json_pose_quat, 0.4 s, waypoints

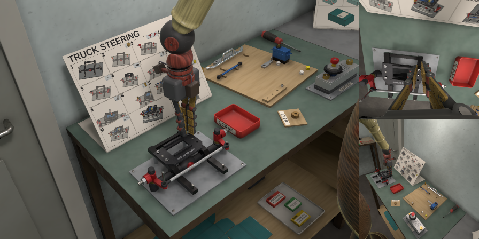R 499 345 960, 0 -1 -100, 25 -97 1, 11. Base. Camera -200 773 1621, 68 -40 -61, -55 -83 -7
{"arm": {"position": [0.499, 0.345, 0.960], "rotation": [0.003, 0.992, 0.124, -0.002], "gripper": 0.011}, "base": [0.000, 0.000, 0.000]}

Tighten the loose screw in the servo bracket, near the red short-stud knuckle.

{"arm": {"position": [0.498, 0.340, 0.960], "rotation": [0.002, 0.970, -0.242, -0.004], "gripper": 0.008}}
